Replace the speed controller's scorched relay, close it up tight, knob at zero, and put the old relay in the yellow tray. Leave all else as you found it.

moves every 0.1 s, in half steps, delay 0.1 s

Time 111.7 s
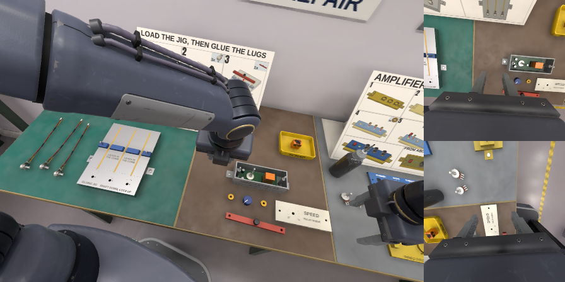C555 R591620273500600500480500402076e563525209 L505612310504598518598499481036e443510273

R424524535 L386492506486500504500
R426532534 L385492504486500504500
R445544525501500502500 L387490503486500504500
R463550516 L388490505487500506500
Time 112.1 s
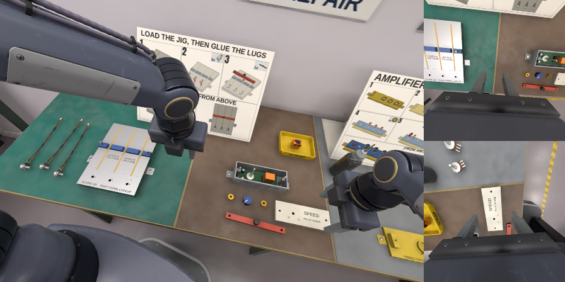C555 R577628280500600500480500402076e564527215 L481610311503600508598499481036e424506275

R481540507 L396490505489500505500
R492524502 L408492504490500503500
R496510499 L432494502492500502500
L457496501
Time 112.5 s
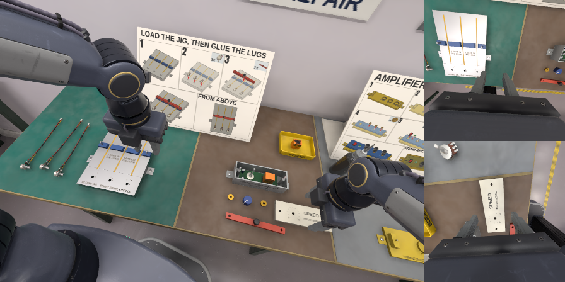C555 R575634281500600500480500402076e567529218 L462608311501600501598499480036e409505274

hold
L496498499
hold
hold
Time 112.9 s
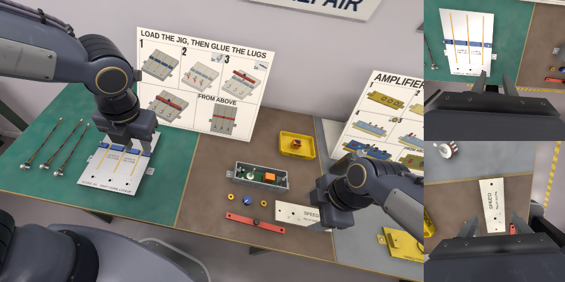C555 R575634281500600500480500402076e567529218 L460608311500600500598500480036e408505274

R499508498
R499522498
R498536499
R498542501e521528515
R500538500499498498500e520526513
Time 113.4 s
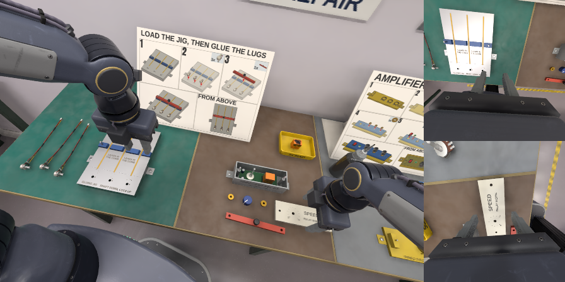C555 R575640281500600500480500402076e570533220 L460608312500600500598500480036e408505274

R499530498
R498514499
R498504499
R498498501500500500500
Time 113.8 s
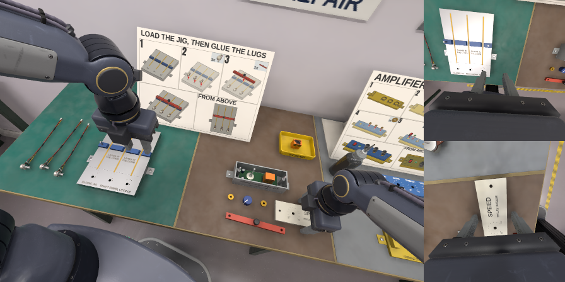C555 R575645281500600500481500402076e571535222 L460608311500600500598500480036e408505274

R498498499500500500460
R498498499500500500460
R499498498500500500460
R499498498500500500460
R498498499500500500460
